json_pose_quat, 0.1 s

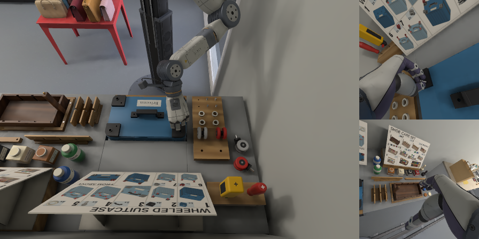R 446 68 466, 0 0 -100, 100 0 0, 96, tips 15 -12 123, 21 106 124, 4 106 125, -13 107 122, -28 104 102. L 355 536 66, -7 6 -100, -67 -75 0, 2, tips 15 -37 124, 24 -55 125, 7 -54 125, -10 -40 64, -21 -39 58. Base. Camera 618 762 723, -38 -30 -87, -63 78 1
{"right": {"position": [0.446, 0.068, 0.466], "rotation": [0.000, -0.707, -0.707, 0.000], "gripper": 0.096, "thumb": [0.015, -0.012, 0.123], "index": [0.021, 0.106, 0.124], "middle": [0.004, 0.106, 0.125], "ring": [-0.013, 0.107, 0.122], "little": [-0.028, 0.104, 0.102]}, "left": {"position": [0.355, 0.536, 0.066], "rotation": [0.015, -0.933, 0.356, 0.042], "gripper": 0.002, "thumb": [0.015, -0.037, 0.124], "index": [0.024, -0.055, 0.125], "middle": [0.007, -0.054, 0.125], "ring": [-0.010, -0.040, 0.064], "little": [-0.021, -0.039, 0.058]}, "base": [0.000, 0.000, 0.000]}

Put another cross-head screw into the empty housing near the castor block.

{"left": {"position": [0.355, 0.536, 0.064], "gripper": 0.000, "thumb": [0.015, -0.039, 0.124], "index": [0.024, -0.054, 0.125], "middle": [0.006, -0.053, 0.125]}}
